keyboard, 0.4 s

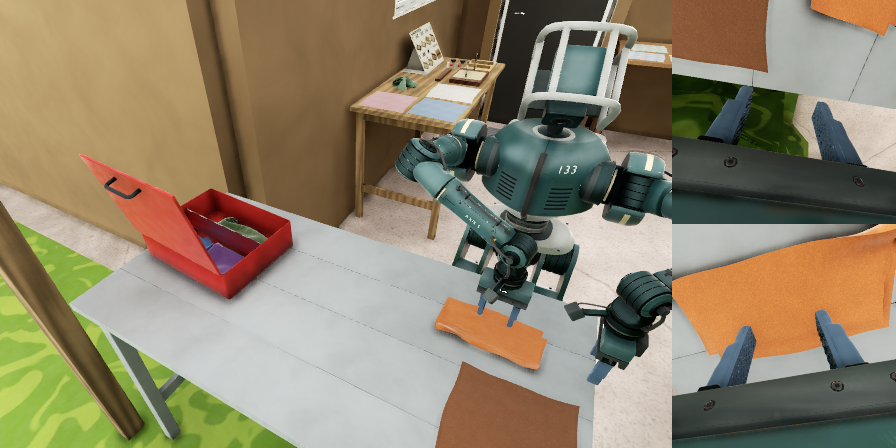R 373 764 629, 0 100 0, -84 0 54, 60. L 509 714 458, -1 100 1, 54 0 84, 60. Base. Camera 833, -1 60 80, 100 2 0

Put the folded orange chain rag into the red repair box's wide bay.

R> a2 f42 w1
